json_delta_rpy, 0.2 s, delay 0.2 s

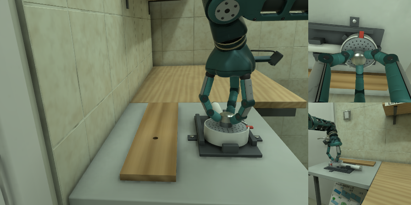R 384 51 868, 0 0 -100, 19 98 0, 26, tips 0 -23 152, 17 10 151, -18 10 151. Base. Camera 358 556 1064, 34 -89 -31, -94 -35 -4

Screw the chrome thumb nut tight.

{"arm": {"rotation": {"roll": 0.2, "pitch": 0.0, "yaw": 25.3}, "grip": 0.21, "thumb": {"thumb_x": 0.0, "thumb_y": -2.4, "thumb_z": 0.5}, "index": {"index_x": 1.3, "index_y": 1.3, "index_z": 0.5}, "middle": {"middle_x": -1.4, "middle_y": 1.8, "middle_z": 0.5}}}
